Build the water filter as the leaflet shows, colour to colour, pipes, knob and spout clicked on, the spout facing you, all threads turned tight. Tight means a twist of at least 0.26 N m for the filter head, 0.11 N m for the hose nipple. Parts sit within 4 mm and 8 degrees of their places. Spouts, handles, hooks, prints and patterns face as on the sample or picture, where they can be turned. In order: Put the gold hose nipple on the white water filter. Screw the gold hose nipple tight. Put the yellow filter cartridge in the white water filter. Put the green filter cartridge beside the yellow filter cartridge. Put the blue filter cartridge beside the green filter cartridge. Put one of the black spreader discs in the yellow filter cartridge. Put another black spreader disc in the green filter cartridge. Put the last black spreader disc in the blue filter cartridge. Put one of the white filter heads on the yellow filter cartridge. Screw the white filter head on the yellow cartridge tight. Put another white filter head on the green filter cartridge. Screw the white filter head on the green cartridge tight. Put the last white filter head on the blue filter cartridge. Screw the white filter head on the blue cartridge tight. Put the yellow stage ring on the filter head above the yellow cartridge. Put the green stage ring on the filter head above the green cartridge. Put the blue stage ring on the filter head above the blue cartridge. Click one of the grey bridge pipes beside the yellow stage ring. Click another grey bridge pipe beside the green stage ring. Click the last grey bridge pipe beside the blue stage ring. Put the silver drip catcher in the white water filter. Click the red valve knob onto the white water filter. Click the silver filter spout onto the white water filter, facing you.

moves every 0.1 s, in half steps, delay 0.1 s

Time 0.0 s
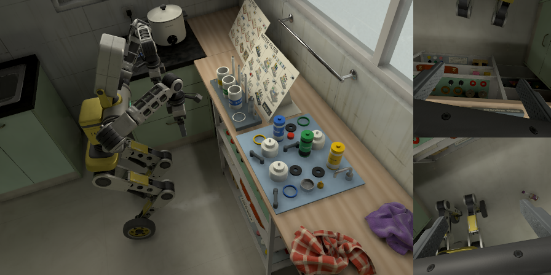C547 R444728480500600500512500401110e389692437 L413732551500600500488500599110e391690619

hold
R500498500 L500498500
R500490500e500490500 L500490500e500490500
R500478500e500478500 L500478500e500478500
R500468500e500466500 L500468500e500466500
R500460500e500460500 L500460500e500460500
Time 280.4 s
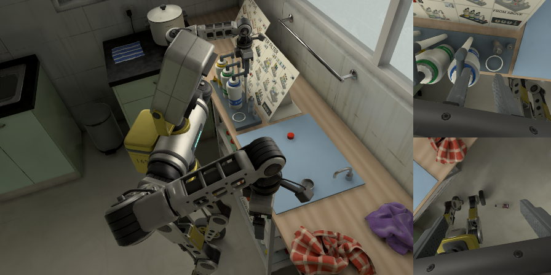C547 R507674344500600500472500404110e440638327 L518725555500600500514500401034e446673554

L564520410500532500500
L561524410500530500500
L557528407500530500500
L556530405499530498500
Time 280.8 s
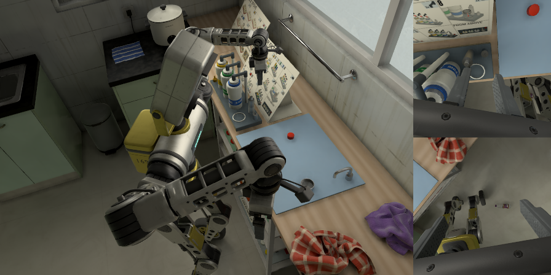C547 R507674344500600500472500404110e440638327 L533729533499600501488500401034e468679557

L554528405499530498500
L551528404500530500500
L548528403500530500500
L546528402497530499500
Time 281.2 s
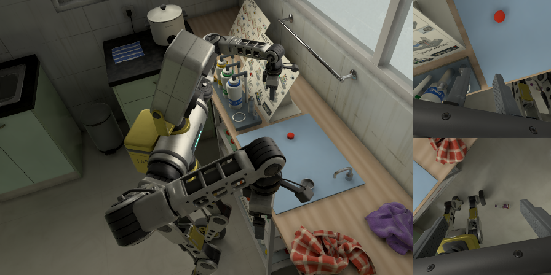C547 R507674344500600500472500404110e440638327 L543735515500600501468500405034e485688556

L545528401497528499500
L541526398500528500500e593554445
L537528396500530500500
L535526397499530498500
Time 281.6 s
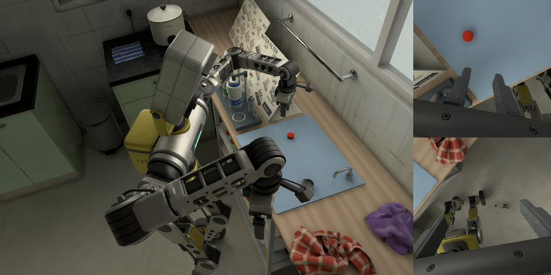C547 R507674344500600500472500404110e440638327 L552741493499600500448500414034e506701546

L533528396499530498538
L530528395500530500500
L527528395500530500500
L522526393499530498500e553504419
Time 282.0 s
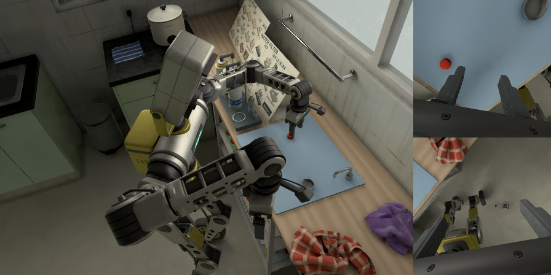C547 R507674344500600500472500404110e440638327 L560748468499600500428499430073e525711524

L520528394499528498500e547496418
L517528398499528498500
L515532401499528498500
L510534416499522498500
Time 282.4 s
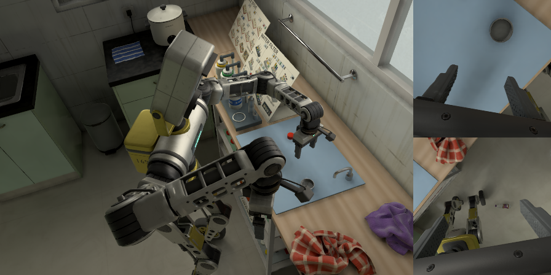C547 R507674344500600500472500404110e440638327 L564753447499600500416500445072e532711511

L506536439500516500500
L502532464500510500500
L502524483499506498500
L501514495
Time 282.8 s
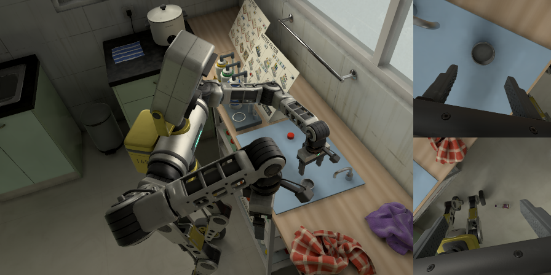C547 R507674344500600500472500404110e440638327 L566760433500600501410500457072e535714498

hold
hold
hold
hold
L500512500
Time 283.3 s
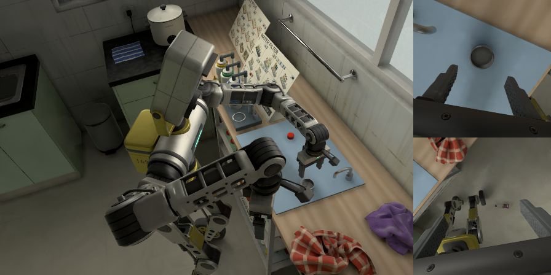C547 R507674344500600500472500404110e440638327 L566762433500600500409500458072e535714498

L502528499
L502556499
L500576500
L500584500
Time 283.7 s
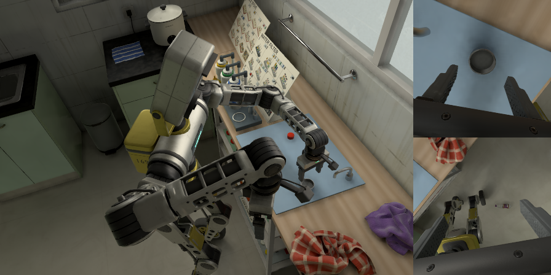C547 R507674344500600500472500404110e440638327 L566771433500600500409500458072e534717497

L500578500
L500558500
L500534500
L500514500
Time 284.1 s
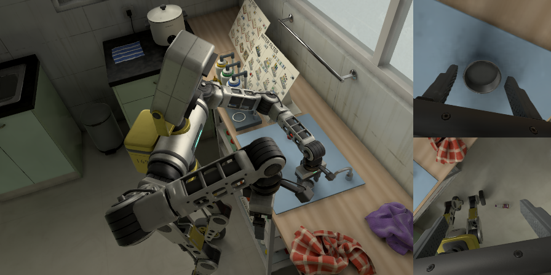C547 R507674344500600500472500404110e440638327 L566786433500600500409500458072e532724496

hold
hold
L500498500500500500477
hold
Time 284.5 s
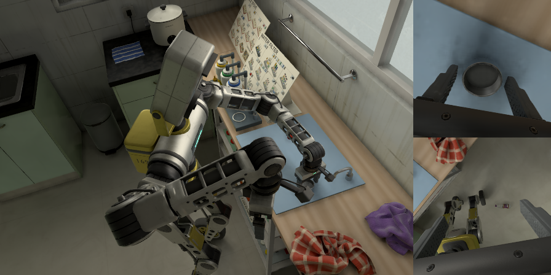C547 R507674344500600500472500404110e440638327 L566786433500600500409500458058e532724496

hold
hold
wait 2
L499486503
L500472507
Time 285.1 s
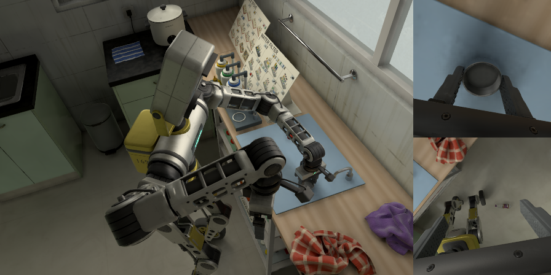C547 R507674344500600500472500404110e440638327 L566785433500600500409500458055e532723496

L495460524
L491456544
L484460569
L475470588499502503500
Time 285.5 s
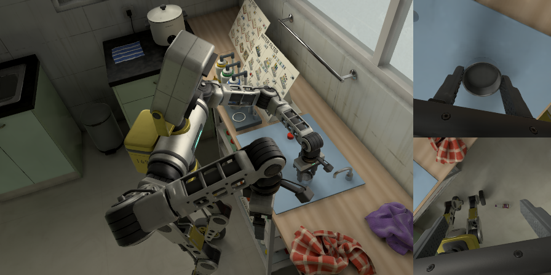C547 R507674344500600500472500404110e440638327 L564777442501600500409501458055e531720506

L470476600
L467478604
L461482605501502502500
L457482603
